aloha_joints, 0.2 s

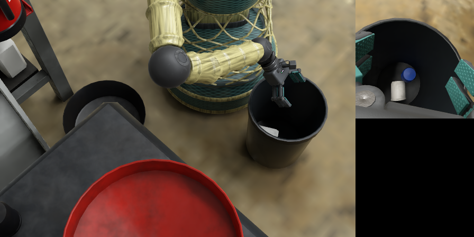R joints 92 0 48 126 10 58 108, 432 246 451, 38 59 -71, 84 -54 0, 112. Torso joints 356. Camera 1280 -143 1945, -45 -2 -89, 1 100 -4
[1.607, -0.003, 0.838, 2.207, 0.171, 1.011, 1.879, 1.00, 0.356]

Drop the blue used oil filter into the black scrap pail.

done
